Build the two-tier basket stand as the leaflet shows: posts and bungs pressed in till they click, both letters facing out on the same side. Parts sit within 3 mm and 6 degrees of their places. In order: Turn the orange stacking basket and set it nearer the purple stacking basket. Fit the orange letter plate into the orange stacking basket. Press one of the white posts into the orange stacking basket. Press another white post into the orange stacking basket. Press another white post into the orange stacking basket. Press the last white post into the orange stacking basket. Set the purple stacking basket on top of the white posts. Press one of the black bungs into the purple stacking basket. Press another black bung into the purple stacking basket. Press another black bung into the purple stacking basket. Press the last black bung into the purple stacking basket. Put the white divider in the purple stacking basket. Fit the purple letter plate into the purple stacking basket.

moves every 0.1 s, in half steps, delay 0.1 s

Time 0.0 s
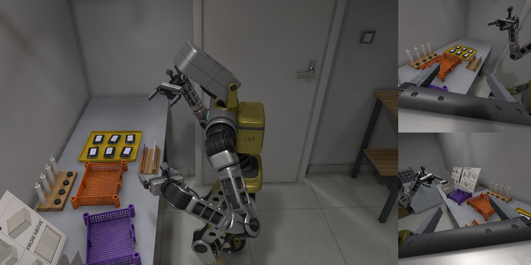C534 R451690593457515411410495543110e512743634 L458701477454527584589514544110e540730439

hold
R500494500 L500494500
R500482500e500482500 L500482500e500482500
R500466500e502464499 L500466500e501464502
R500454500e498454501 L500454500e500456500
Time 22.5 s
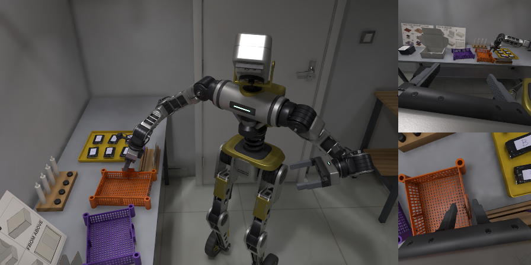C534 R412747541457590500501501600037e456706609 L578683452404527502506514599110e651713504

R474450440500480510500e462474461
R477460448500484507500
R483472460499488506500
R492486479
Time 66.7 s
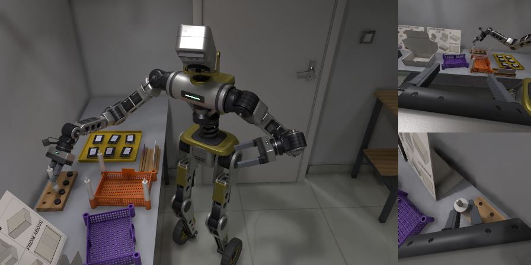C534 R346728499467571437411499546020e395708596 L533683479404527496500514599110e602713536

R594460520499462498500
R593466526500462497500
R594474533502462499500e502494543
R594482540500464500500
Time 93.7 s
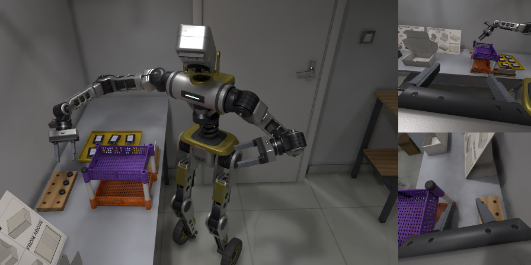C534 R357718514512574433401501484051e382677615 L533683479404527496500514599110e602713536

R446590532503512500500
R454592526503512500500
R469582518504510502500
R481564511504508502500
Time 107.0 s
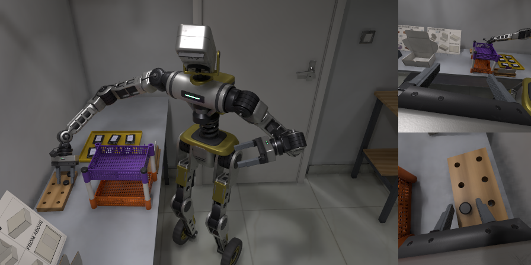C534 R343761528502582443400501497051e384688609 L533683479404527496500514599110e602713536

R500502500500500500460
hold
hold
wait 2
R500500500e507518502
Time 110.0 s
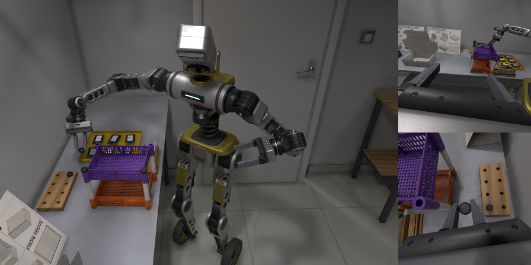C534 R365724545511582444402500480026e394685637 L532683479404527496500514599110e602713536

R555424549500488497500
R553430545502488499500
R546440539500490500500
R530460528
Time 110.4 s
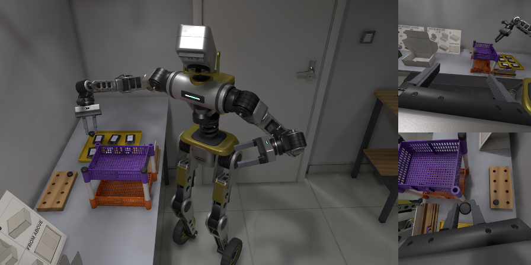C534 R377708555515582445404499473026e401690643 L533683479404527496500514599110e602713536

R511484512
hold
R500500500
hold
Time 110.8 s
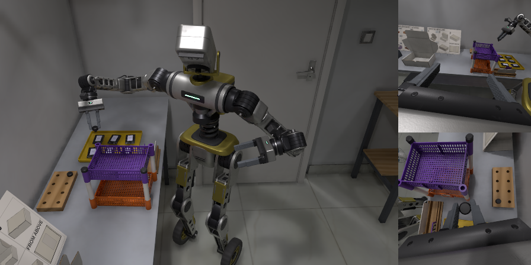C534 R380705558516582445404500471026e403692644 L532683479404527496500514599110e602713536

hold
R504504482
R512508462
R517512445500498500500
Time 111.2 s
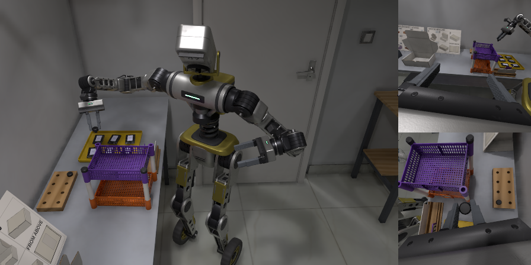C534 R380705555517582445404500471026e402691644 L533683479404527496500514599110e602713536

R520514439
R517518448499500498500
R513522463
R507524480
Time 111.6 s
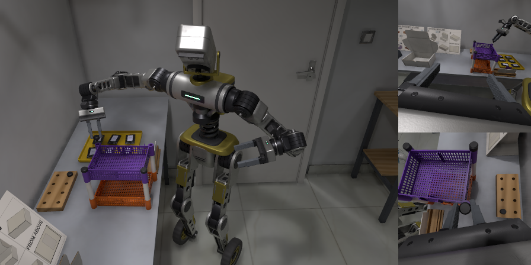C534 R384709544517582446404501471026e396683640 L533683479404527496500514599110e602713536

R502522493
R500514500
hold
R500504500
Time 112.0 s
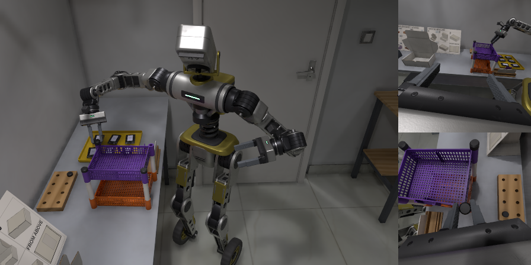C534 R385712542517582445404500471026e395682640 L533683479404527496500514599110e602713536

hold
R500504500
R500508500
R500514500
R500520500e501498502
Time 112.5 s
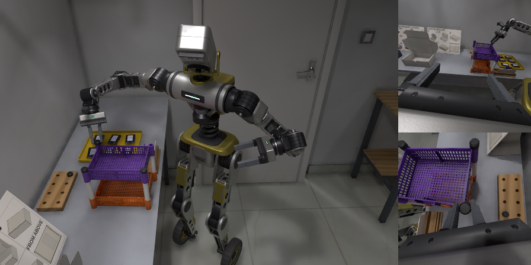C534 R385713542517582445404500471026e395682640 L533683479404527496500514599110e602713536

R502524499
R502522499
R500516500
R500502500
R500490500
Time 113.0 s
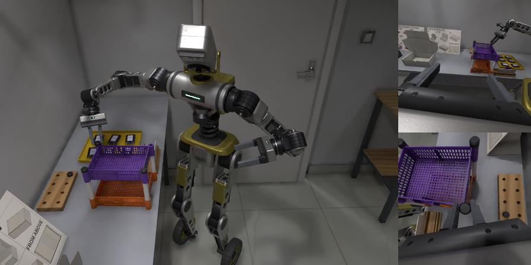C534 R385715542517581445404500471026e395682640 L533683479404527496500514599110e602713536

R500486500
hold
hold
hold
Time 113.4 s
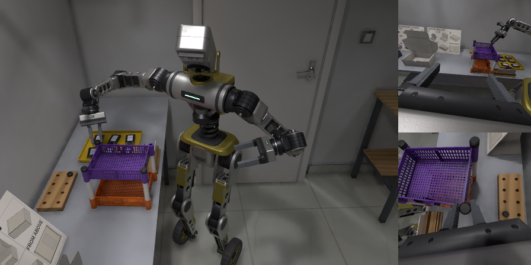C534 R385713542517582445404501471026e395682640 L533683479404527496500514599110e602713536

R500504500
R500510500500500500522
hold
hold
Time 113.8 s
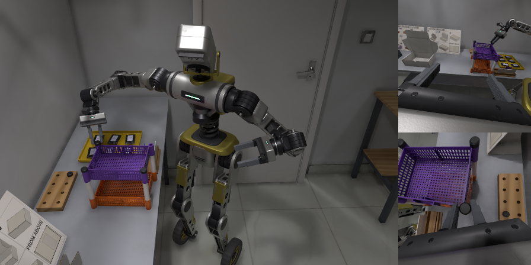C534 R385714542517582445404500471044e395682640 L532683479404527496500514599110e602713536

hold
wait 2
R496478508
R486454515500502500503
R456454517497512500500
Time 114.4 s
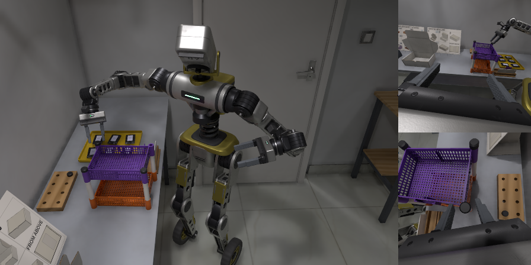C534 R384711543517582445404500471048e395682640 L532683479404527496500514599110e602713536

R424472518497520500500
R411510520497524500500
R414544518496524501500
R423566517496524501500e512518506
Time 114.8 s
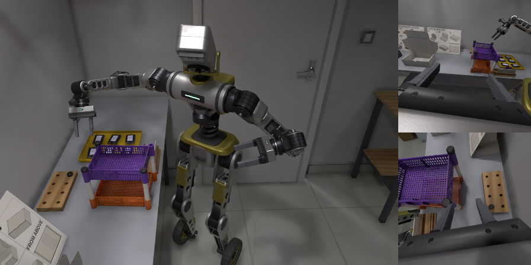C534 R368709547509581441401501485051e396684640 L533683479404527496500514599110e602713536

R429576515496526501500
R435582513496526501500
R439586512496524501500
R448588511496524501500
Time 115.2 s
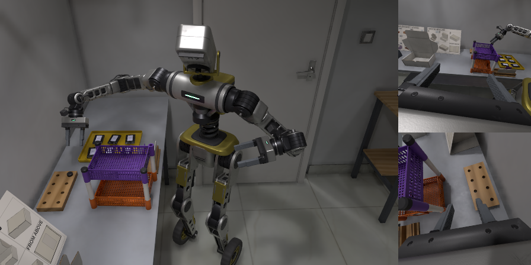C534 R353725550498578438400500504051e398688641 L533683479404527496500514599110e602713536

R459590508497524502500
R471580504498520501500
R482562503497514500500
R491532501498508501500
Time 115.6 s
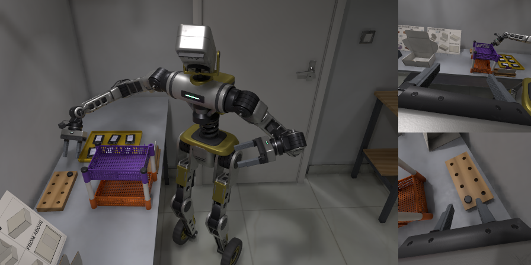C534 R344743552488577437402500519051e400694639 L533683479404527496500514599110e602713536

R498510501
hold
hold
R497516485
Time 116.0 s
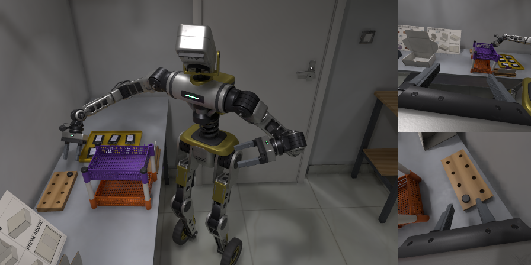C534 R344746552486577437402500522051e401696639 L533683479404527496500514599110e602713536

R492534471
R490546463500502500500
R492550461
R493548470
